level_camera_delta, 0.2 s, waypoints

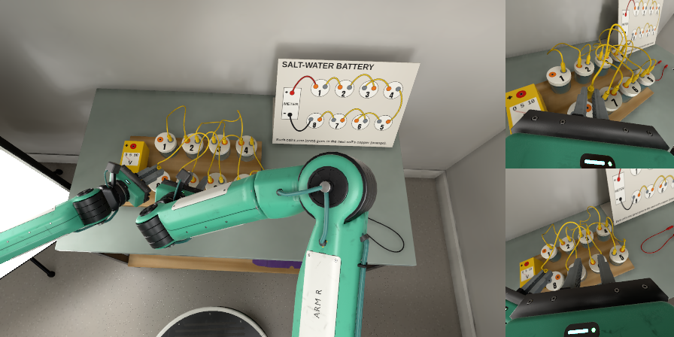R -137 808 300, 22 65 72, 96 0 -29, 30. L -271 910 364, 57 49 66, 75 0 -66, 10. Base. Camera 1062, 1 93 38, 100 -1 0

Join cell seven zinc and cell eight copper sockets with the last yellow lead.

R500500500 L499517494500500500490
